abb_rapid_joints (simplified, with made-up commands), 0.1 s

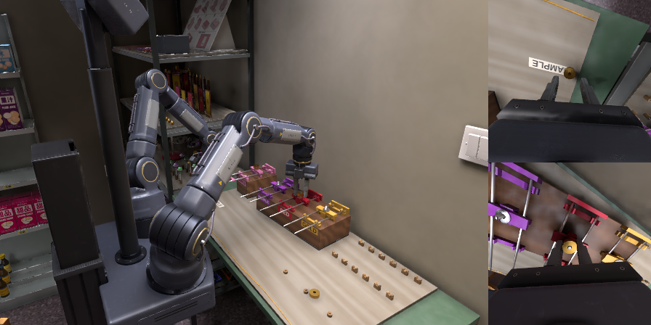R joints -37 68 -35 51 13 73 159, 603 10 935, 0 -1 -100, 59 -81 1, 26. L joints 31 26 9 110 -35 42 13, 396 369 873, 0 0 -100, -17 99 0, 42. Torso joints 518. Base. Camera -138 -882 1522, 45 81 -37, 87 -50 -2
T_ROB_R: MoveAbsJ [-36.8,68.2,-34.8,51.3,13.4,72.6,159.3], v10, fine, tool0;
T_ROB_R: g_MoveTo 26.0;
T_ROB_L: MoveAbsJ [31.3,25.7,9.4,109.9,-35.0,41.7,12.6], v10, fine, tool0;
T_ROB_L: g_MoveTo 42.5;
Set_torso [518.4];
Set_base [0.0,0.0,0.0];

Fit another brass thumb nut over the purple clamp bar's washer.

T_ROB_R: MoveAbsJ [-36.8,68.1,-34.9,51.5,13.4,72.5,159.5], v10, fine, tool0;
T_ROB_R: g_MoveTo 0.0;
